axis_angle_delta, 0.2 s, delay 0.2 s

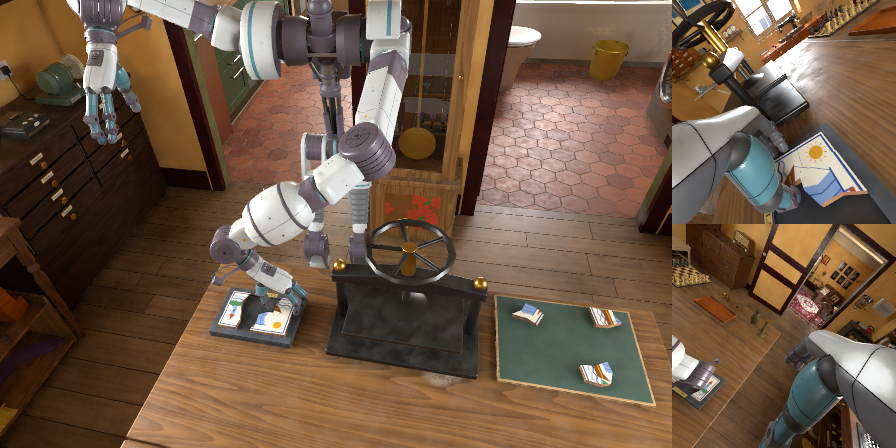R 560 -408 580, 0 0 -100, 100 0 0, 119, tips 21 -14 152, 30 130 154, 6 130 155. L 669 -67 42, 1 9 -100, -10 -99 -9, 60, tips 22 -17 153, 30 -97 155, 6 -98 155. Base. Camera 1468 242 1098, -73 -13 -67, -12 99 -6

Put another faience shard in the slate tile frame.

right position: 0.0 0.0 0.0; thumb: 0.0 0.0 0.0
left position: -0.8 0.4 1.7; rotation: 0.01 0.01 -1.00 1.0; gripper: 6.5; thumb: 0.0 0.3 0.0; index: 0.0 -0.3 0.0; middle: 0.0 -0.2 0.0
base: 0.0 0.0 0.0
